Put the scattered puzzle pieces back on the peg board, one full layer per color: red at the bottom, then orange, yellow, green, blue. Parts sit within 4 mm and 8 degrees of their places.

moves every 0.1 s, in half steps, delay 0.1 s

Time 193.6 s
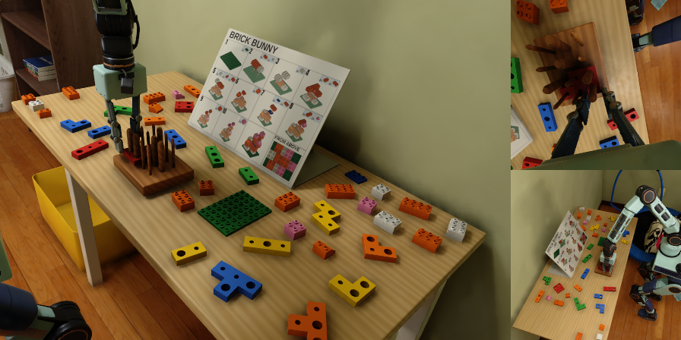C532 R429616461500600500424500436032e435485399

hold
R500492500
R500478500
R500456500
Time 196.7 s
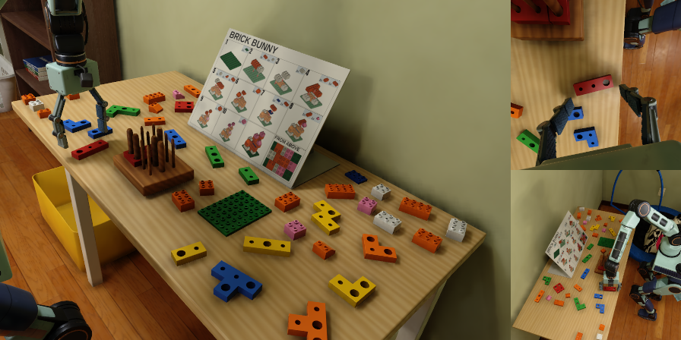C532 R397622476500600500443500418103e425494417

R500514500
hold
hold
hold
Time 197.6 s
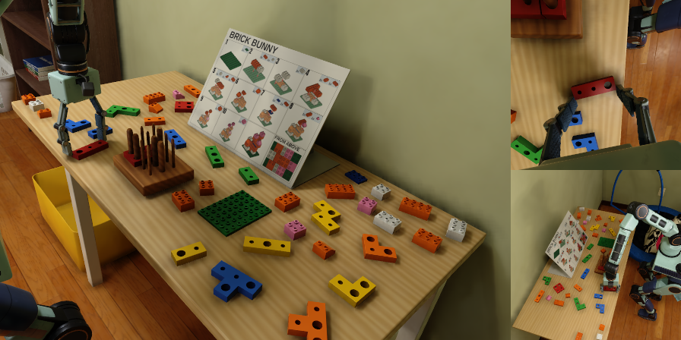C532 R397626476500600500443500418088e424496419

hold
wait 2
R500490500
R500476500500502500500
R506452499500506500500
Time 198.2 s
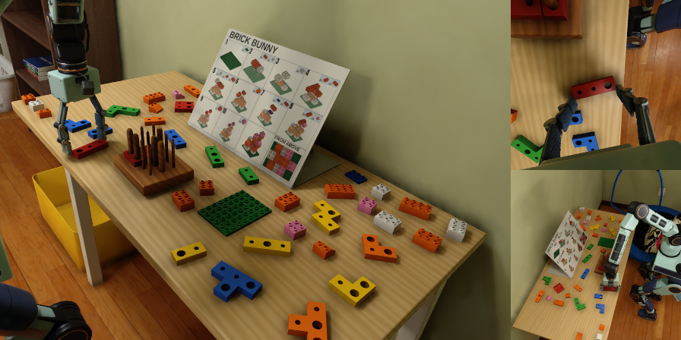C532 R397625476500600500443500418088e424495419

R512430497500510500500
R522416494500518500500
R530414491498526501500
R538418489498532501500
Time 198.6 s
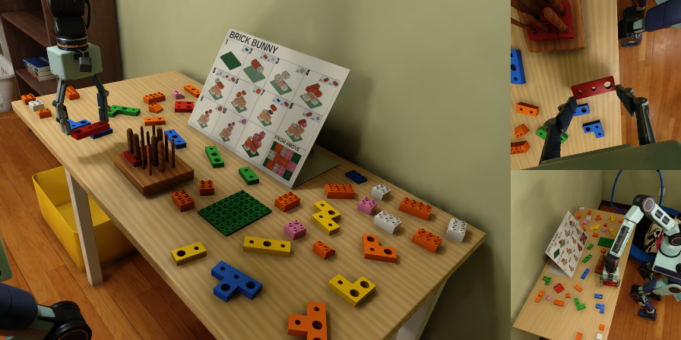C532 R400612475500600501437501423088e424487411

R542424489498536501500
R542446489499538498500e501474462
R542466489499538498500
R539486488497536499500
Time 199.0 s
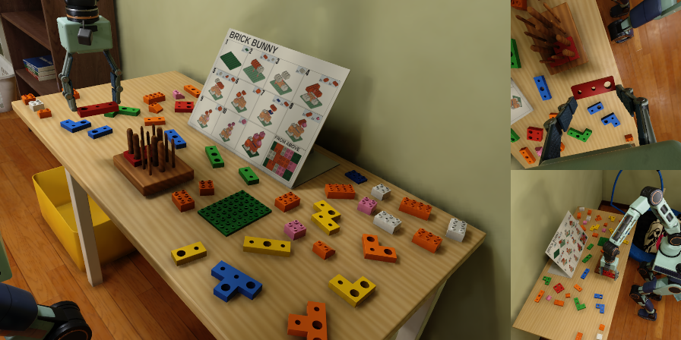C532 R409595472500600500417500445088e424479400

R541494487500538500500
R542500489500536500500
R541502487500536500500
R542502489499536498500
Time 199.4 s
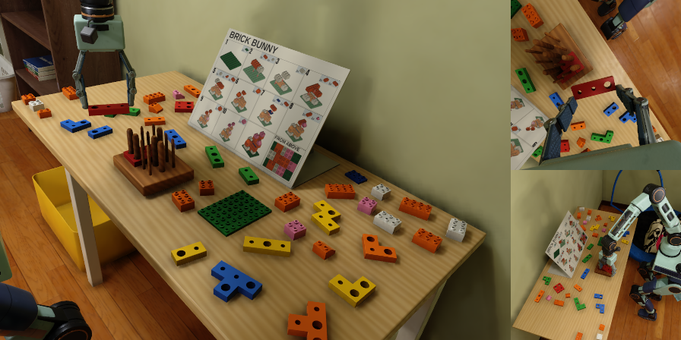C532 R419594469499600500405500470088e424477396

R539500488499536498500
R541500487499538498500
R543500486500536500500
R541500487500536500500
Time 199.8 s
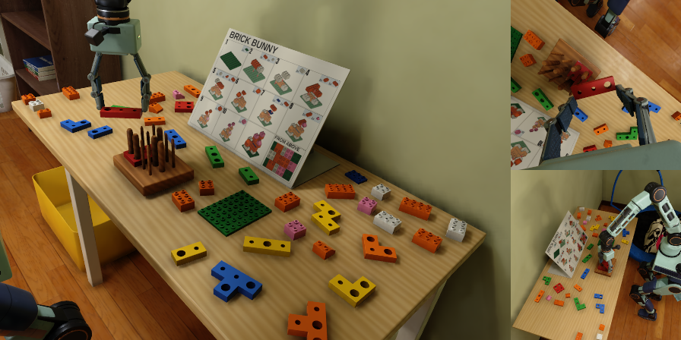C532 R427594467500600500400500498088e425476394

R542500489500536500500
R540500490500536500500
R541500487499536498500
R541500487499538498500
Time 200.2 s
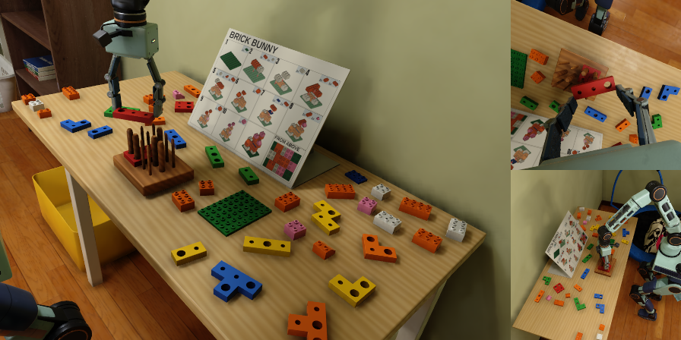C532 R437594464500600500403500525088e426476392

R539500488500538500500
R542500489500536500500
R542500489500536500500
R541502487499536498500
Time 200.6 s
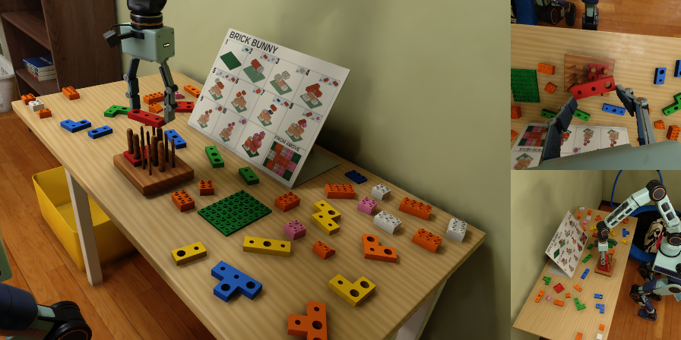C532 R446594461499600500414500551088e426476391

R540504485499536498500
R537510487500534500500
R532514490500528500500
R524514493499520498500
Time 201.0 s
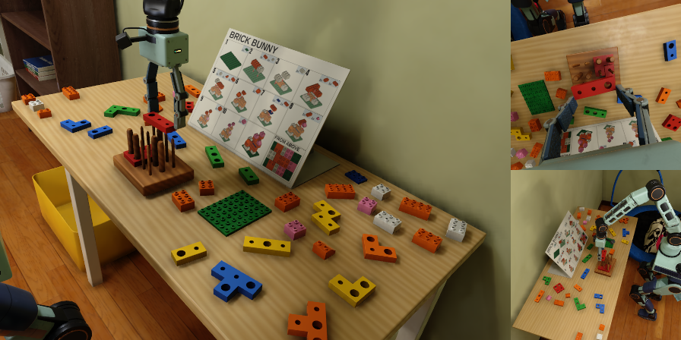C532 R453595459500600500428500570088e428476391

R512510497499512498500
R504508500
hold
hold
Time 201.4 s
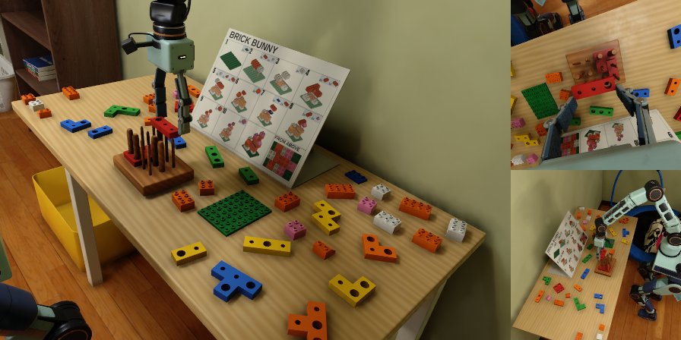C532 R456598458500600500436500577088e429477392

R500500500
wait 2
R500502500
R501506502
R501508502
R500510500
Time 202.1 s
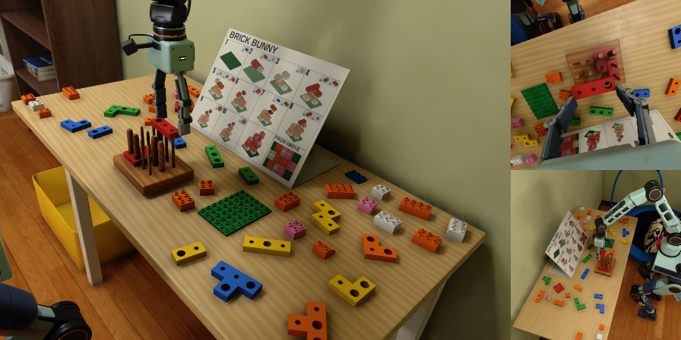C532 R457598458500600500436500577088e429478393

R500512500
R500514500
R500520500
R499526498
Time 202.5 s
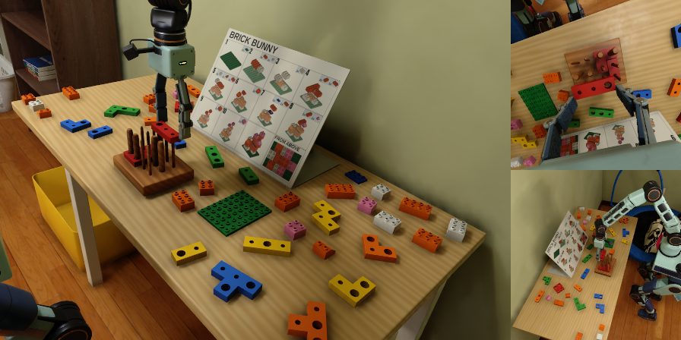C532 R457601458500600500436500577088e430479394

R497532499
R500538500
R500542500
R500540500
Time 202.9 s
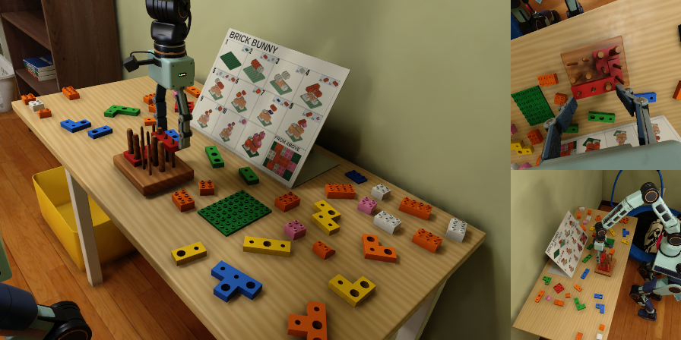C532 R456608458500600500436500577088e432481397

R499532498
R500526500
R500518500
R500510500
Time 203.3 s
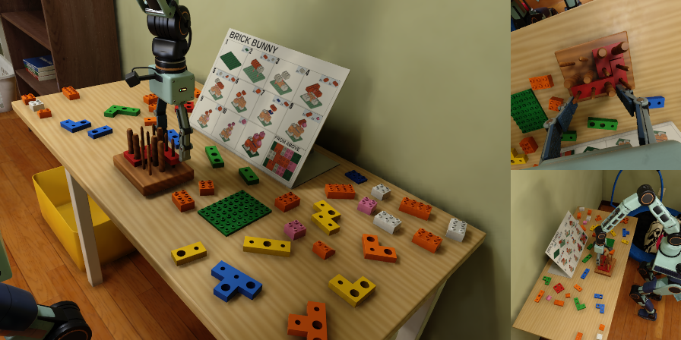C532 R457615458500600500436500577088e434485400

R500504500
R500500500501500502500
hold
hold
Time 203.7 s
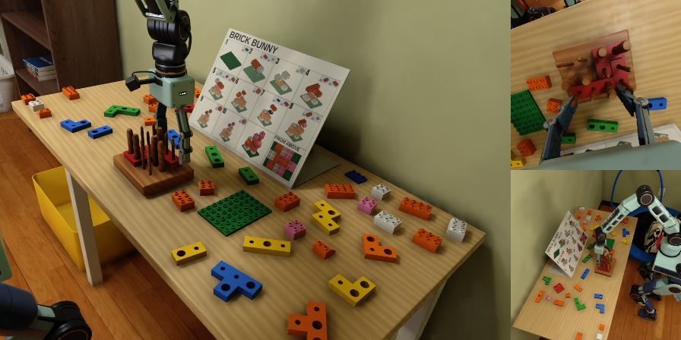C532 R456617458500600500436500577088e435485400

R500500500500500500510
R500500500500500500509
hold
hold
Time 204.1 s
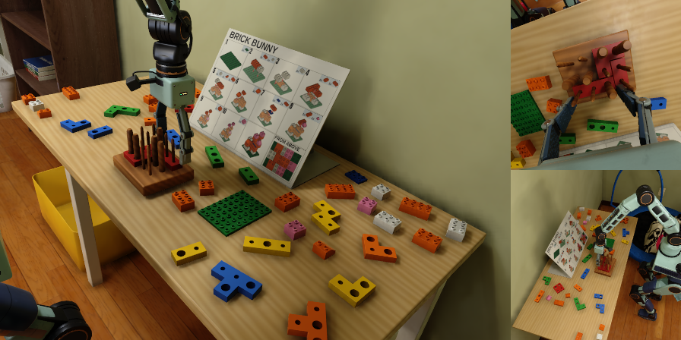C532 R457617458499600500436500577097e435485400

hold
R500494500
R500482500
R500458500e492482479
R500438500e487474471
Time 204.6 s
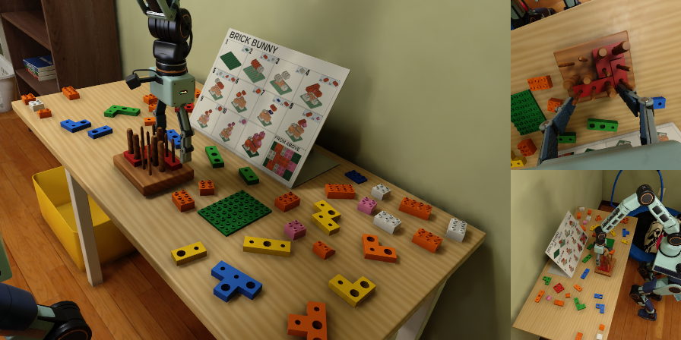C532 R457615458499600500436500577097e435484399

R500428500e481470469
R498432501e479474473
R500452500e484484482
R502474499e492492491
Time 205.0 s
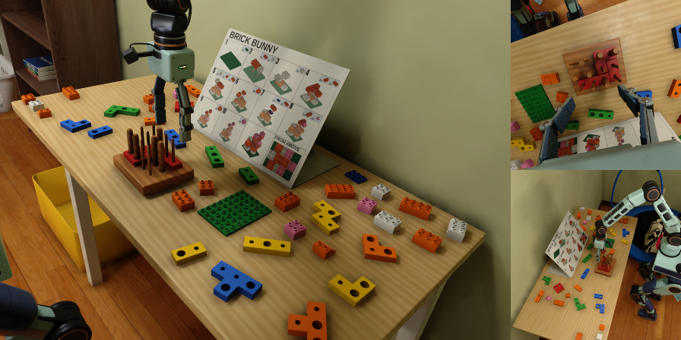C532 R456601458500600500436500577097e431478393

Re498496497
R501498502
hold
hold
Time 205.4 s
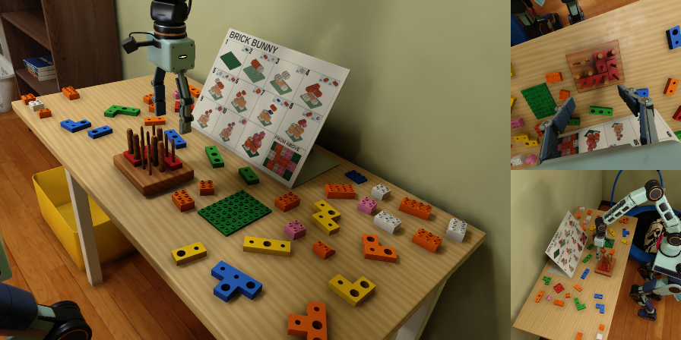C532 R457597458499600500436500577097e430477392

hold
B501502500
B502505501
B503509502
B503512502
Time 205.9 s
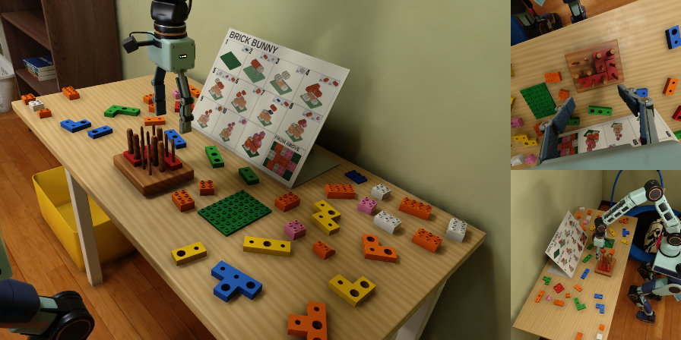C532 R456597459499600500436499577097e430477393

B504515502
B506519503
B507522504
B508525505
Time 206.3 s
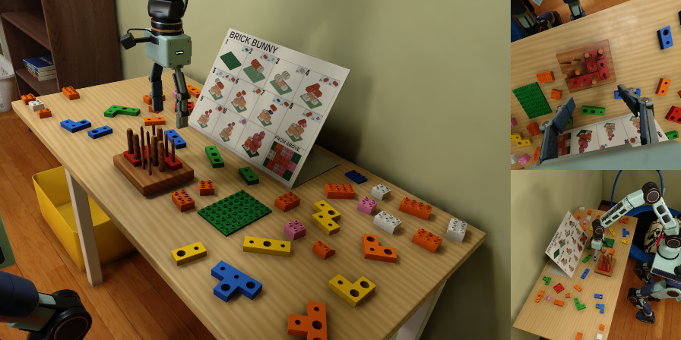C532 R453597466499600500435499576097e427477399

B509527505
B510530505
B510532505
B510533506
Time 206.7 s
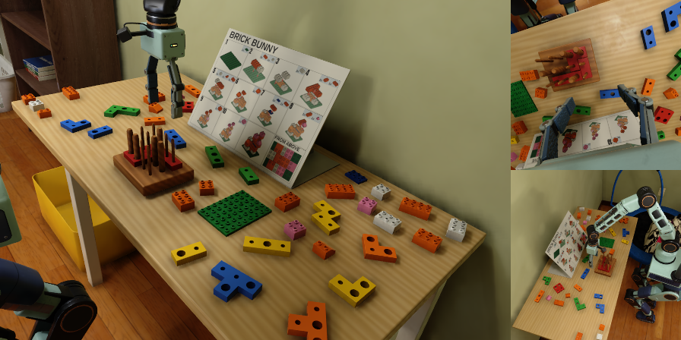C532 R448597479499600500434499575097e423477412

B511535506
B511537507
B512538507
B512538507
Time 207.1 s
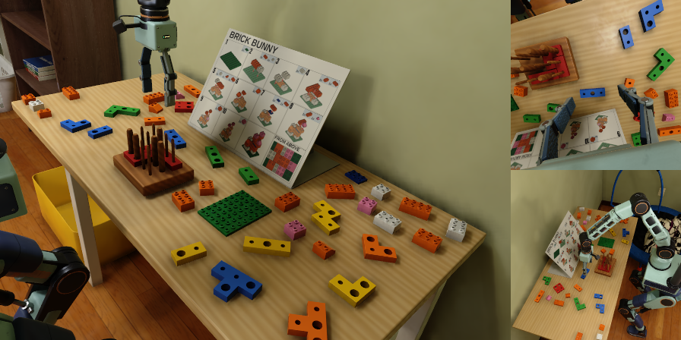C532 R440597495499600500433500574097e416477428

B512538506
B512540507
B512539507
B512538507
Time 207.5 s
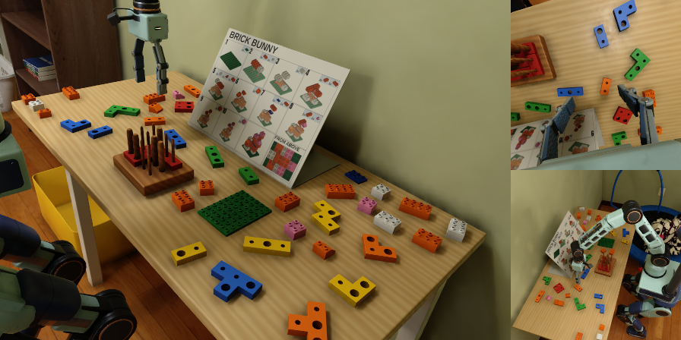C532 R432597513499600500431500572097e409477445

B512537506
B512536506
B511534506
B510532506
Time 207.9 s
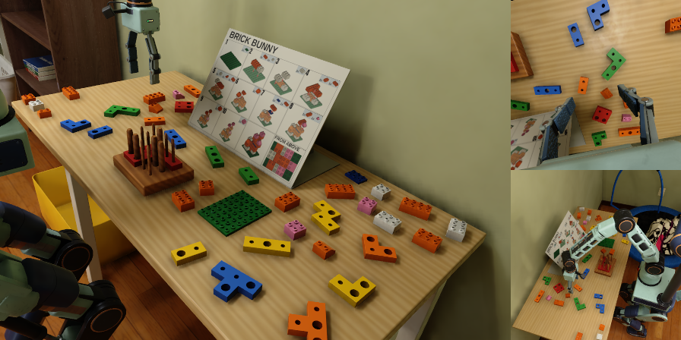C532 R423597530499600500430500571097e402477462

B509531505
B509528505
B508526505
B507523504
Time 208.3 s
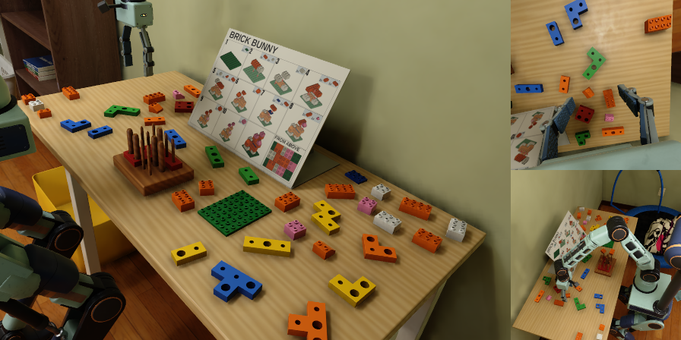C532 R416597544499600500429500570097e396477475

B506520503
B505516503
B504513503
B503510502
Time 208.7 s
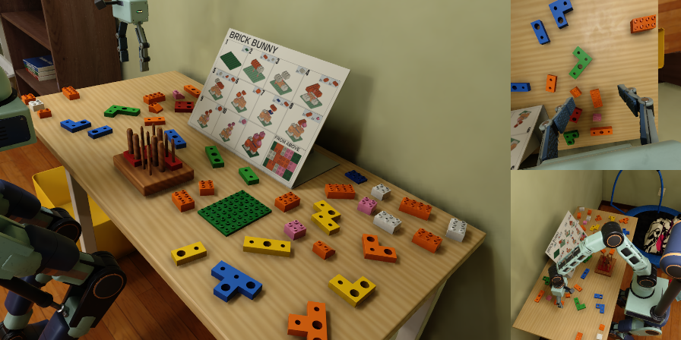C532 R411597553499600500428500569097e391477484

B502506501
B501503500
hold
hold
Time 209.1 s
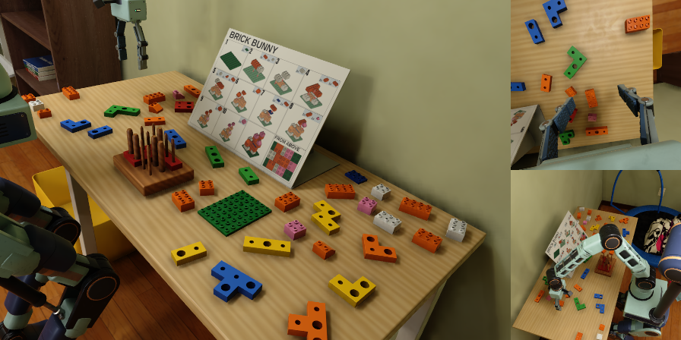C532 R409597556499600500427500569097e390477487

R506500499500504500476
R514500496500510500500
R528502492500518500500
R540504490500524500500
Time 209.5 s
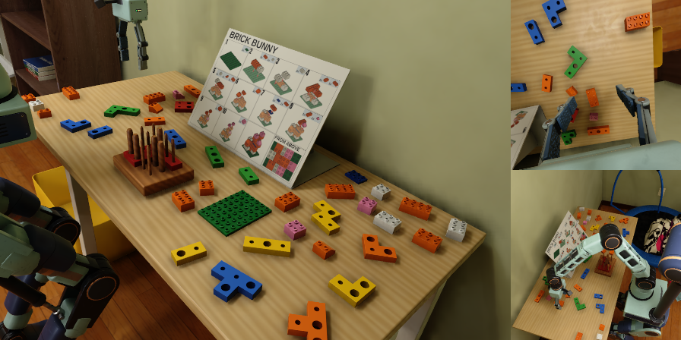C532 R410597556499600500430500571085e390477487

R548512487500530500500
R553522487500532500500
R556530488499534498500
R556536485499534498500
